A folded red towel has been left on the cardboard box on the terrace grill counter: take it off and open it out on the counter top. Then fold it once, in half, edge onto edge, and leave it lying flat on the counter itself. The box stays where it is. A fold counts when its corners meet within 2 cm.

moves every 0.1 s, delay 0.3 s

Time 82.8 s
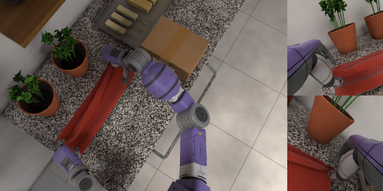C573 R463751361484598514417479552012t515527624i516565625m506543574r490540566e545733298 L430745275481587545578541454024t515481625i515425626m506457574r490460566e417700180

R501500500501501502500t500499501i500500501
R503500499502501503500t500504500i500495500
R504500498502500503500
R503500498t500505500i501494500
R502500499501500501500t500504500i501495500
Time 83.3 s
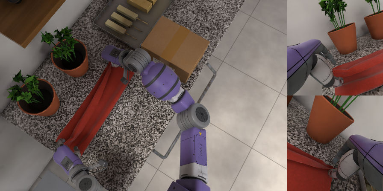C573 R464751362483597515417478552009t515529624i516563626m506543575r490540566e546733298 L430745275481587545578541454024t515481625i515425626m506457574r490460566e417700180

R502501499t500504500
Rt500504500
Rt500502500i500496499m500500499
Rt500506498i501491497m500500497r499500498
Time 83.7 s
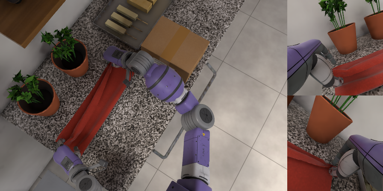C573 R465751361480597517418474551001t515534624i516557626m506544575r491540566e549734297 L430745275481587545578541454024t515481625i515425626m506457574r490460566e417700180

Rt499503500i500495500m500500499r499500500
Rt499504500m500500501r500500501
Rt500503499i500498499m500500501r500500501
Rt501509497i502491497m500500499r500500499
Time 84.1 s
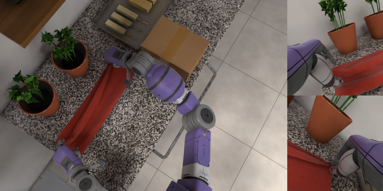C573 R465751361480596517418474551000t515537624i516553625m506544574r490540565e550734297 L430745275481587545578541454024t515481625i515425626m506457574r490460566e417700180

Rt501514495i502486495m500500497r500500497
Rm500500497
Rt501515495m500500497r500500497
Ri502487495m500500497r500500497
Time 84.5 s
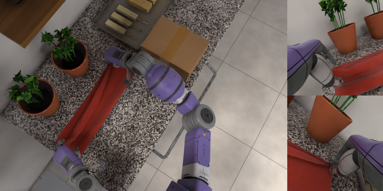C573 R465751361480596517418474551000t515538624i516553626m506544574r490540566e550734297 L430745275481587545578541454024t515481625i515425626m506457574r490460566e417700180

Rm500500497
Rm500500497r500500497
Rm500500497
Rm500500497r500501497
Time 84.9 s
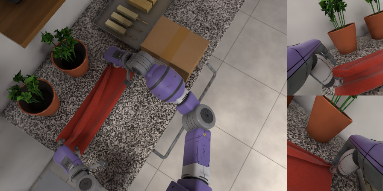C573 R465751361480596517418474551000t515538624i517552626m506544570r490540562e550734297 L430745275481587545578541454024t515481625i515425626m506457574r490460566e417700180

R501498499m500500497
R501495499r500501498
R501492499m500501498r500501499
R502489498r500501499
R503488498r500501499
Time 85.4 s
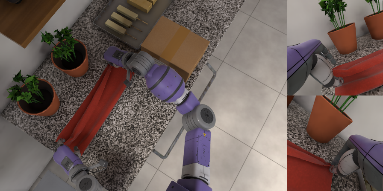C573 R465751361480596517418474551000t515538624i517552626m506544565r490541558e550733297 L430745275481587545578541454024t515481625i515425626m506457574r490460566e417700180

R503488498r500501499
R502489498
R502490498
R502493498
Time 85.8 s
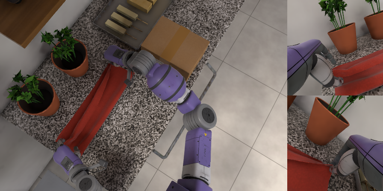C573 R466747360480596517418474551000t515538624i516552626m506545563r490542556e551732297 L430745275481587545578541454024t515481625i515425626m506457574r490460566e417700180

R501495499
R500497499
R500499500
hold
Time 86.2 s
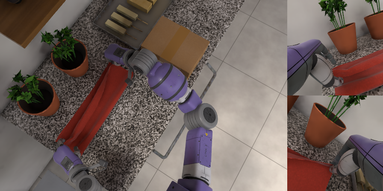C573 R467743359480596517418474551000t515538624i516552626m506545563r490543556e551730297 L430745275481587545578541454024t515481625i515425626m506457574r490460566e417700180

hold
hold
hold
hold
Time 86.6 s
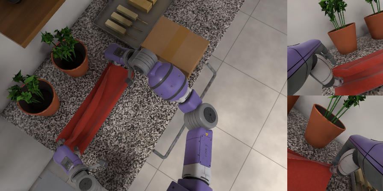C573 R467742359480596517418474551000t515538624i516552626m506545563r490543556e551730297 L430745275481587545578541454024t515481625i515425626m506457574r490460566e417700180

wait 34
R501496499 L504499506501501499500t500499500i500502500
R501493498 L508497512502503498500t500497500i500504500e505499508
R502489497 L513495519503505497500t500495499i500505499e507499511
R503488496 L516494524504506497500t500498500i500503500e508502513
R503487496 L518495527504506496500t500498499i500503499e510505516
R502489496 L518497528504505496500t500494499i500507499m500500498r500499499e511507517
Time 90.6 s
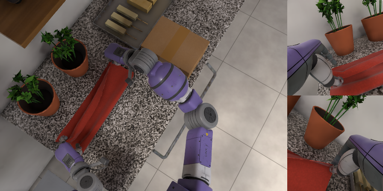C573 R467740358480596517418474551000t515538624i516552626m506545563r490543556e551730298 L432745277483587546578540453023t515480625i515427626m506457574r490460566e417700181

R502491497 L518499528503505497500t500501500i500501500m500499500r500500501e512506517
R502494498 L518501527503505497500t500497500i500503500m500500499r500500499e511514516
R502494498 L519501528503505497500t500501501i500499501m500500501r500500501e512524517
R501496498 L518502528503505497500t500498500i500502500e514525518
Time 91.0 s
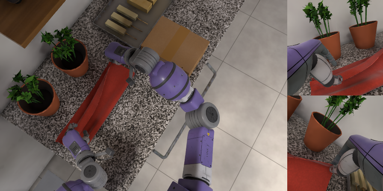C573 R469735356480596517418474551000t515538624i516552626m506545563r490543556e552728298 L441743290493585552576539448014t515474624i515434625m506457573r490460565e422702188

R500497499 L517501528503505498500t500494499i500507499m500500499r500500499e516514517
R500497499 L517501527503504498500t500499500i500501500m500500501r500500501e517507516
R501497499 L516501525503504498500t500496499i500504499m500500499r500500499e516505514
R501498499 L514501521503504498500t500501501i500497501m500500501r500500501e514505512
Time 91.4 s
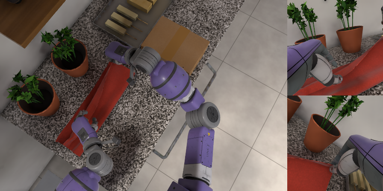C573 R469733356480596517418474552000t515538624i516552626m506545563r490543556e553727298 L449743303501583556574537443014t515474624i516434625m506457574r490460566e427710196

R501498499 L511500516502503498500
R500499499 L507500511
L504500506501501499500
R500500500
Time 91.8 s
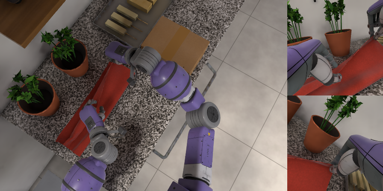C573 R470731355480596517418474551000t515538624i516552626m506545563r490543556e553727298 L456744313506581559571537441010t515471624i516436625m507457573r490460566e435712203

hold
hold
L499501500t500499500i499501500
L498502502501499501500t500504500i499496500
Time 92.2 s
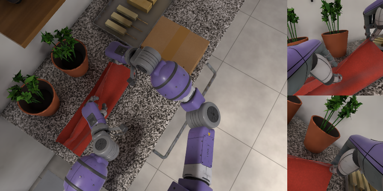C573 R470731355480596517418474551000t515538624i516552626m506545563r490543556e553726298 L457744316508580559571537440011t515472625i516434626m507457574r490460566e437713204

L497503504502498502500t500502500i500499500
L496505506503498502500t500507500i500493500
L494506507t500501500i500499500
L492505508501499501500t500505500i500494500
L491503508t500505500i500495500
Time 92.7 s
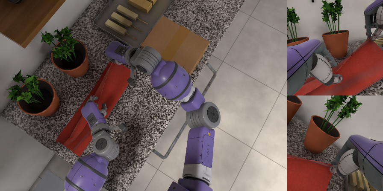C573 R470731355480596517418474551000t515538624i516552626m506545563r490543556e553726298 L456744316506579560571539442014t515474625i515432626m507457574r490460566e437714205

L490502507
L489501507t500500499i500501500
L488500506t500501500i500500499
L488499504t500499500i500501500
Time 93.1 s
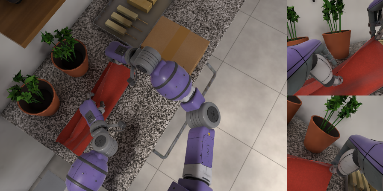C573 R470731355480596517418474551000t515538624i516552626m506545563r490543556e553726298 L453746320504578562571541444022t515479625i515427626m507457574r490460566e439716206

L488499501
L489499498500499500500
L490500494499499501500
L492500491499498501500
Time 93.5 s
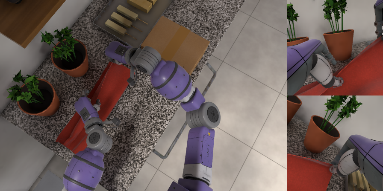C573 R470731355480596517418474551000t515538624i516552626m506545563r490543556e553726298 L448747322504578562571541443024t515481624i515426625m507457574r490460566e440717206

L493501489499498501500
L494501489498498501500t500499500i500501499
L493502489498497501500
L494501490499497500500i500501500
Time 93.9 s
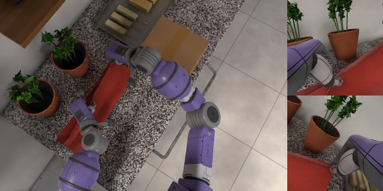C573 R470731355480596517418474551000t515538624i516552626m506545563r490543556e553726298 L443746320502579561572541444023t515480624i515426626m507457574r490460566e437717204

L494501489499496500500
L495501489498496501500t500499500i500501500e494496494
L495502489498496501500t500495499i500504499r500500499e495495496
L495501489498496500500t500499500i500501500r501500500
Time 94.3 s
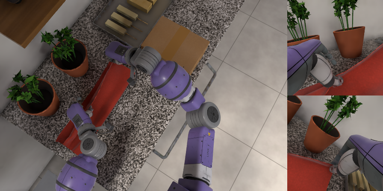C573 R470731355480596517418474551000t515538624i516552626m506545563r490543556e553726298 L441747315499580560574541446022t515479624i515427625m507457574r490460566e434717202

L495501490499496500500t500496499i500504499r500500499
L495501491499497501500t500501500i500499500r500500501
L497501493499498500500
L498501496499498500500
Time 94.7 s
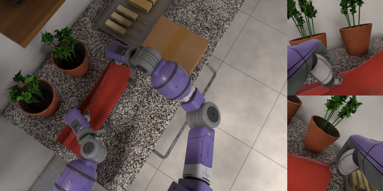C573 R470731355480596517418474551000t515538624i516552626m506545563r490543556e553726298 L438748310495581558577540450018t515476624i515429625m507457574r490460566e431716200

L499501498
hold
hold
hold
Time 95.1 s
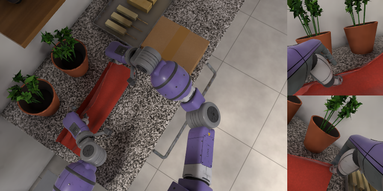C573 R470731355480596517418474551000t515538624i516552626m506545563r490543556e553726298 L437748307492582557578540453019t515477624i515429625m507457574r490460567e430716198

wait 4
L498499498t500499500r500500499
L496499495499499501500t500495499i500504499m500500499r500500498
L493500491498498501500t500500501i499500500m500500501r500500499
L491500489497498501500t500496500i500504500m500500499r500500499
L490500488497498501500t500502501i500499501m500500501r500500501
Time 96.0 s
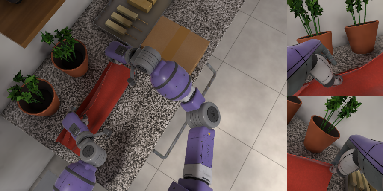C573 R470731355480596517418474551000t515538624i516552626m506545563r490543556e553726298 L436748306492582556578540453019t515477624i515429625m507457574r490460566e429716198

L489500487498497501500t500497499i500502500m499500500
L490500487497497501500t500502500i500499500m500500501
L491500488497498501500t500501500i500501500
L491500488497498501500
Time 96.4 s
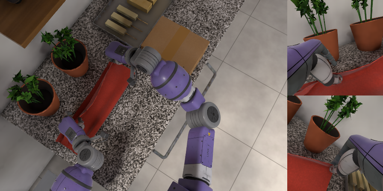C573 R470731355480596517418474551000t515538624i516552626m506545563r490543556e553726298 L432748301489584553579540454016t515475624i515431625m507457574r490460565e427715195

L491500487497498501500
L491500486497497501500t500496499i500503499m500500499r500500499
L492501487497497501500t500499500i500501500m499500500r500500501
L492501487496498500500t500497500i500503500r500500499
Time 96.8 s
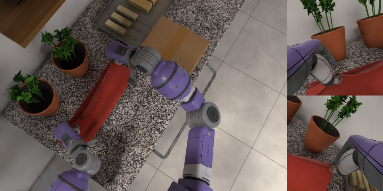C573 R470731355480596517418474551000t515538624i516552626m506545563r490543556e553726298 L428748295485586549580539455016t515475624i515431625m507457574r490460566e424714192

L492501487496498500500t500500501i500500501r500500501
L491501487497498500500t500498500i500502500r500500499
L492501487497499499500t500493499i500507499m500499498r500500498e494495492
L493501488497499499500t500499500i499501500m500499500r500500501
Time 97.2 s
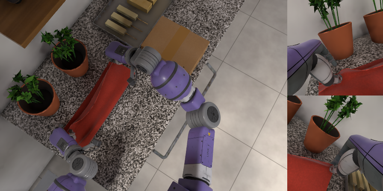C573 R470731355480596517418474551000t515538624i516552626m506545563r490543556e553726298 L424748289483588544582537456013t515473624i516433625m506457574r490460566e421714189

L493501489497499499500i499500500r500500501
L495501492498499499500
L496500495498499499500i500499500
L499500498t500501500
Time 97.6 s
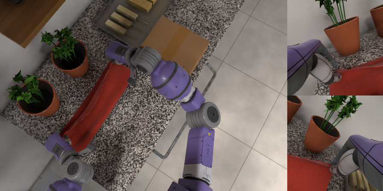C573 R470731355480596517418474551000t515538624i516552626m506545563r490543556e553726298 L421749284483590540583535456008t515470624i515436625m506456573r490460566e418712185

L500500499
hold
hold
L501500499t500497500i500503500
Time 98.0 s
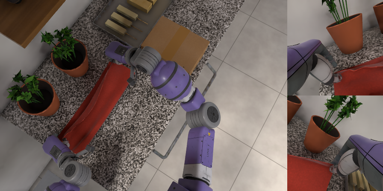C573 R470731355480596517418474551000t515538624i516552626m506545563r490543556e553726298 L419749282484591538584533456011t515472624i515434625m506456574r490460566e417712183

L502501498499500499500i500503499
L502501498499501498500t501492498i501507498m500500498r500500498
L502500498499501498500t500496500i500504500m500500501r500500499
L502500498499500498500t500497500i500501501r500500501
L502500499499500498500i500501501r500500501
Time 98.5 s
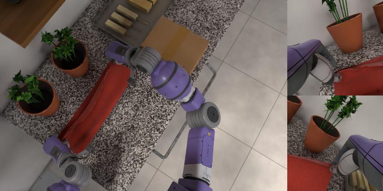C573 R470731355480596517418474551000t515538624i516552626m506545563r490543556e553726298 L420749281484592537584532456009t515470624i515436625m506456574r490460566e417712183

Lt500497500i500504500
Lt500497500
Lt500496500i500504500
Lt500497500i501504500
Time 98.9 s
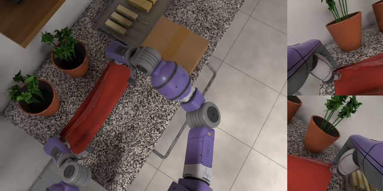C573 R470731355480596517418474551000t515538624i516552626m506545563r490543556e553726298 L421749280487593536584529455003t515466624i516439625m506456575r490460566e417712182

Lt500497500i501504500
Lt500497500i501505500
Lt499496500i500504500
Li500505499
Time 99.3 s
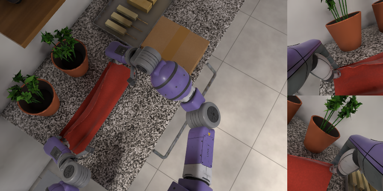C573 R470731355480596517418474551000t515538624i516552626m506545563r490543556e553726298 L421749280488593536585529455000t515462624i516444625m506456575r490460566e417712182

Lt500494500i501507498
Lt500493499
Lt500494498m500500499
Lt501488496i502512496m500500497r500500498
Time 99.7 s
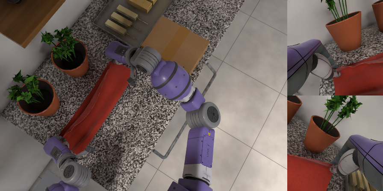C573 R470731355480596517418474551000t515538624i516552626m506545563r490543556e553726298 L421749280488593536585529455000t515461625i516446626m506456575r490460566e417712182

Lt502483494i503517494r500500497
Lm500500497r500500497
Lt501483494m500500497r500500497
Lm500500497r500500497
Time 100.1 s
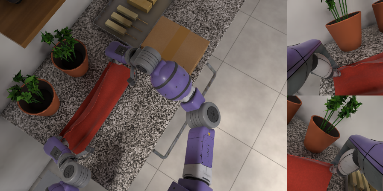C573 R470731355480596517418474551000t515538624i516552626m506545563r490543556e553726298 L421749280488593536585529455000t515461626i517447626m506456573r490460565e417712182

Lm500500497r500500497
Lm501500497r500500497
Lm501500497r500499497
R499502501 L500499500499500500500m500500497r500499497
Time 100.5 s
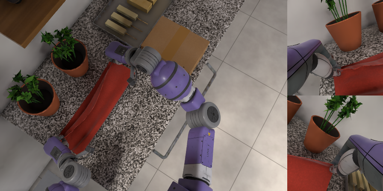C573 R470731355480596517418474551000t515538624i516552626m506545563r490543556e553726298 L421749280488593536585529455000t515460625i522449626m506456569r490460561e417712182

R498505502499500499500 L500497500499501499500m500500497
R497508503498500498500 L500494501499501498500m500500497r500499498
R496510504498500497500 L499493501498501498500m500499498
R496511505498500497500 L498493501498501497500r500498499
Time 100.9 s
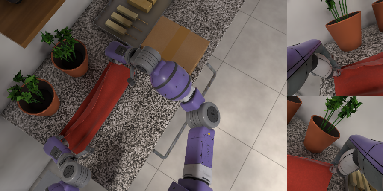C573 R469732355480597517418474551000t515538624i516552626m506545563r490543556e553727298 L421749280488593535584528454000t515460625i522449626m506456565r490459557e417712183

R496511505498500497500 L497493501497501496500
R495511505498500496500 L496493501497501495500
R495512506498500496500 L497493501497502495500
R496510506498500496500 L496495501496502495500e501491501
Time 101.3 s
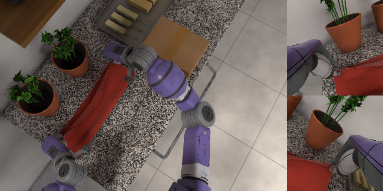C573 R468736357484598514417479552000t515538624i516552626m506545563r490543556e549728299 L421746281492594533585523453000t515460625i522449626m506455563r490457556e417710182

R497509504497500496500 L495496501496501495500e501494501
R497506503498500497500 L497497501498501496500e500496499
R498504502499500498500 L498498500499501497500
R499502501
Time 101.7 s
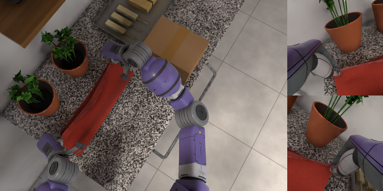C573 R466741359490599510416486553000t515538624i516552626m506545563r490543556e543728299 L419744281500596527585514449000t515460625i522449626m506455563r490457556e417708183

hold
hold
hold
hold
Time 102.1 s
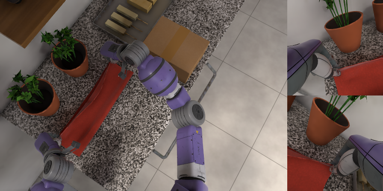C573 R466743360493599508416489553000t515538624i516552626m506545563r490543556e540728299 L419743281504596526585510448000t515460625i522449626m506455563r490457556e417707182

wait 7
R501500500500500499500 L500499500
R501499500 L500498500499500499500
R501498501499500499500 L500498499
R501498501 L500498498499500499500
R501498500499500499500 L499498498
R502498500 L499497499499501499500
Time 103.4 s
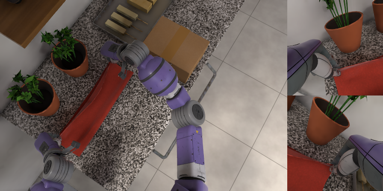C573 R466742360493599509416490553000t515538624i516552626m506545563r490543556e540728299 L419743281504597526585510448000t515460625i522449626m506455563r490457556e417706183

R502498501499500499500 L499498499
R502498501 L499498499
R501499500500500499500 L500499499500500499500
R501499500 L500499499
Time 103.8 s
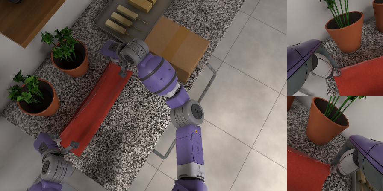C573 R467742360495600507416492553000t515538624i516552626m506545563r490543556e539727300 L419742280506597524585508448000t515460625i522449626m506455563r490457556e417706182

hold
hold
hold
hold
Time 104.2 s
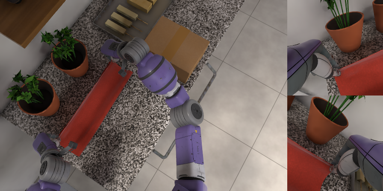C573 R467741360496600507415493553000t515538624i516552626m506545563r490543556e538726300 L418741280507597524585507448000t515460625i522449626m506455563r490457556e417706182

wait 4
R502497498 L503496498
R506493496499501499500 L506493496499500499500
R510488495499501498500 L510489494
R511484493499500498500 L513486492499501498500
R512483491498500498500 L514485491498501498500
